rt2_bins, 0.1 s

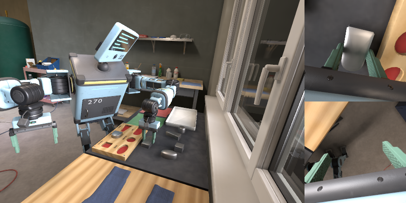R 429 -367 123, 0 0 -100, 0 -100 0, 110. L 505 130 26, 1 1 -100, -86 -52 -1, 48. Base. Camera 1093 -316 488, -76 58 -30, 59 80 7

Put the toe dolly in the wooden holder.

0 128 128 128 128 128 128 0 128 128 142 128 128 126 167 128 128 128
